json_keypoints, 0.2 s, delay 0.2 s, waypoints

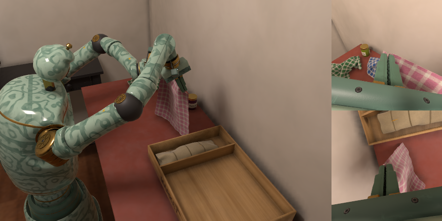R 645 -145 300, 36 -9 -93, -93 0 -37, 2. L 636 75 298, 73 60 -31, 55 -80 -24, 2. Base. Camera 239 -1020 906, 28 75 -60, 93 -35 -1
{"right": {"points": [601.0, -133.4, 411.1, 654.8, -144.7, 303.8, 634.6, -144.7, 295.9]}, "left": {"points": [548.1, 2.3, 335.0, 642.2, 66.1, 294.9, 629.9, 83.7, 300.2]}, "base": [0.0, 0.0, 0.000]}

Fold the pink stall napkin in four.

{"right": {"points": [574.0, -136.9, 380.4, 617.3, -139.9, 267.9, 595.3, -139.8, 261.8]}, "left": {"points": [511.9, -0.1, 319.5, 600.2, 63.6, 267.7, 588.2, 81.9, 274.8]}, "base": [0.2, 0.0, 0.000]}
